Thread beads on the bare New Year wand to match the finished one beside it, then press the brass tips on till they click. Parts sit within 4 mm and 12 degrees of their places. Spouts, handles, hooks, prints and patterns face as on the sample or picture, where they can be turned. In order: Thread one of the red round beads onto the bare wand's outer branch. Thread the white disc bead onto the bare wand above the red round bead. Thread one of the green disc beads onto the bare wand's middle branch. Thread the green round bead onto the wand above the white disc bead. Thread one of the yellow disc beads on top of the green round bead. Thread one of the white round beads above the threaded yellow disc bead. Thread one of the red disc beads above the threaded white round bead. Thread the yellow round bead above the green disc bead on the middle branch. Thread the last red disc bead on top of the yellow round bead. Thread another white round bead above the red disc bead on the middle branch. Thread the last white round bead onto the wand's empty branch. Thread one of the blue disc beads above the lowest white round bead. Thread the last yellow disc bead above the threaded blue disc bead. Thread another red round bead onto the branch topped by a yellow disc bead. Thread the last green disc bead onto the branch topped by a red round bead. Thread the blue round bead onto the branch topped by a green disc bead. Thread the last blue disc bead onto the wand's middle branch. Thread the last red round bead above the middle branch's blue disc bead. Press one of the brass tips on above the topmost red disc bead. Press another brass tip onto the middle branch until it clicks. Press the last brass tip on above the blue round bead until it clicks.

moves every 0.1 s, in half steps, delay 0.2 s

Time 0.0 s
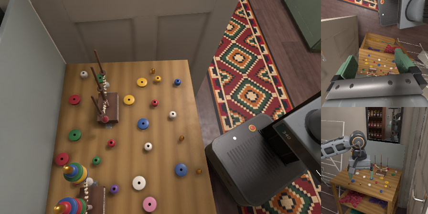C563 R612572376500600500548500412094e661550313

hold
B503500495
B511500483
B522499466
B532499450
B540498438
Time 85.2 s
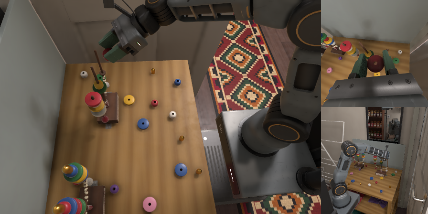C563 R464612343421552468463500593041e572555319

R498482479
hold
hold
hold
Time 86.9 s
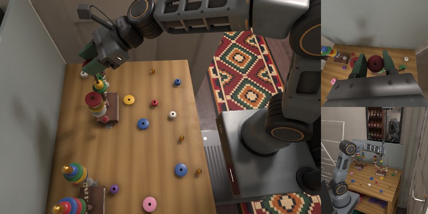C563 R453613333420552471466500594041e566557318

R500558500
R500556500
R500542500
R500524500500500500512
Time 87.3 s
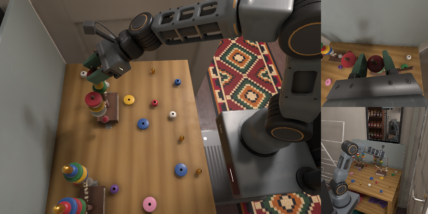C563 R453624333420552471466500594041e562559319

R500510500
hold
hold
hold
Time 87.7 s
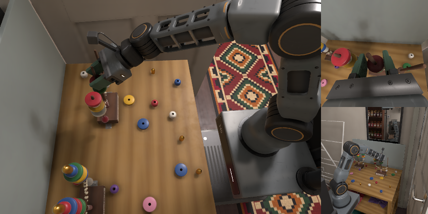C563 R453629333420552471466500594045e561560320

hold
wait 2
R517498505
R537498510500498500500
R565504515500494500500
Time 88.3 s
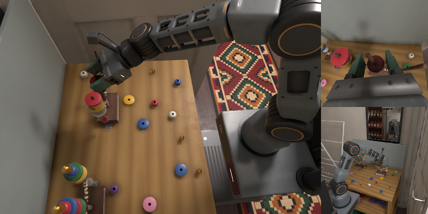C563 R453629333420552471466500594053e562559320

R585514518501488499487
R594528509503480494500
R596540498503474491500
R590550489504470490500
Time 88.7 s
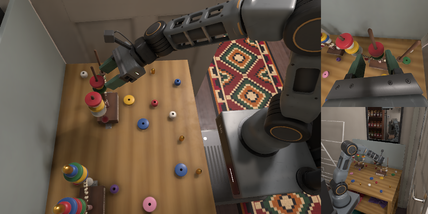C563 R468631336422553467461500592053e570556320

R586556485507466490500
R580558483507464490500
R574558480505464491500
R574560480505466491500
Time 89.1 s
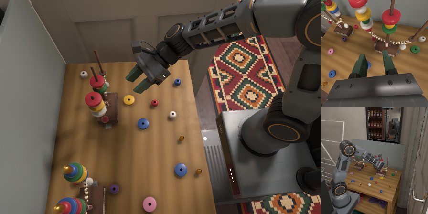C563 R486641334434559453442499581040e572556322

R572560480508466491500
R569560480510466493500
R569562480510466493500
R569568483508466494500
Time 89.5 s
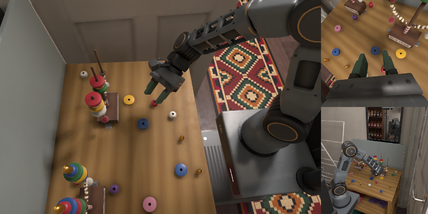C563 R502653330451565442424500564040e570557325

R562568484508468494500
R544560489506478494500
R524546492503488497500
R508524497
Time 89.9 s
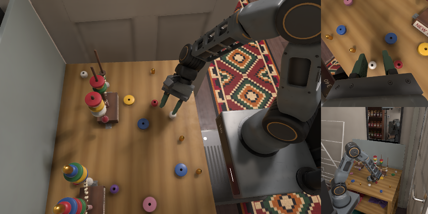C563 R515667326468570436411500545040e565560330

R503508500
hold
hold
hold
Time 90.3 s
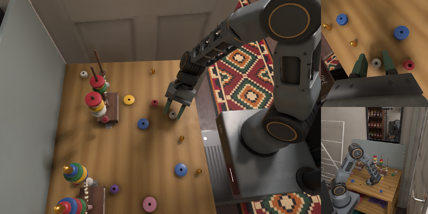C563 R517672325470571436409500542040e564562331

R499518501
R500536503
R500534503
R500518500
R500506500
